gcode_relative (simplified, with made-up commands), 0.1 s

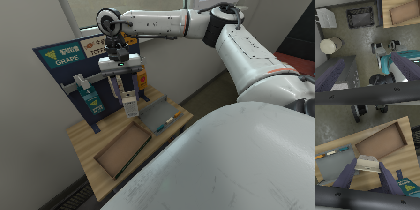R 463 -213 283, -12 6 -99, 45 89 0, 56. L 257 270 626, 0 0 -100, 0 -100 0, 128. Base. Head -44 47. Camera 128 -55 620, 50 -47 -73, -69 -72 0

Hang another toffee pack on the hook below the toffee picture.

T1 G91 G1 X1.4 Y-1.8 Z0.1 A0.1 B0.2 C-10.8 S53.6
